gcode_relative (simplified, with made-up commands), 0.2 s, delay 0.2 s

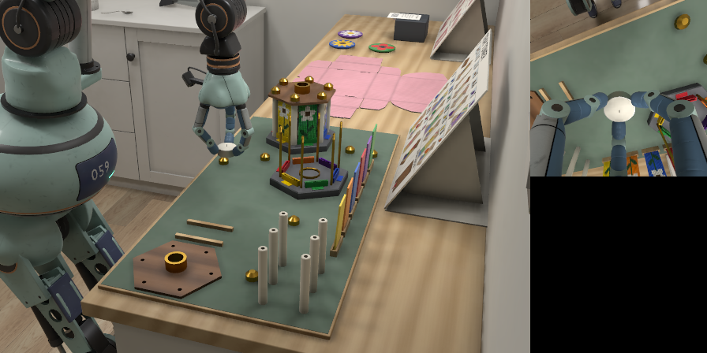R 349 8 121, 1 0 -100, 76 66 0, 33, tips 0 -23 146, 21 13 146, -22 13 146. Base. Camera 767 -1017 634, -28 84 -46, 95 32 0

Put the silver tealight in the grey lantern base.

G91 G1 X31.8 Y26.6 Z16.1 A0.5 B0.4 C3.5 S18.1
